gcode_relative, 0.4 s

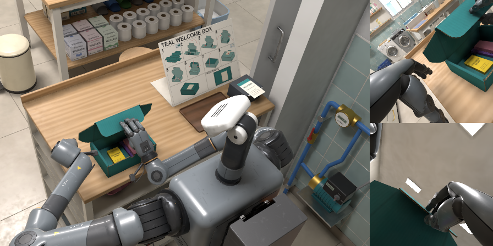R 572 8 176, 100 1 -8, 8 9 99, 8, tips 17 36 123, 25 62 126, 6 61 125, -13 56 122. L 558 221 124, 1 -8 -100, -96 28 -3, 96, tips 17 13 122, 29 -106 124, 6 -107 125, -18 -107 121. Base. Camera -357 536 1357, 51 -45 -73, -57 -81 10

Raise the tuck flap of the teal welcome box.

T1 G91 G1 X2.2 Y0.3 Z-11.0 A-0.1 B2.8 C-0.1 S24.6
T1 M100 (thumb) -0.1 -10.3 1.7
T1 M100 (index) 0.6 8.6 -1.1
T1 M100 (middle) 0.0 9.7 0.5
T1 M100 (ring) -1.3 8.7 -0.1
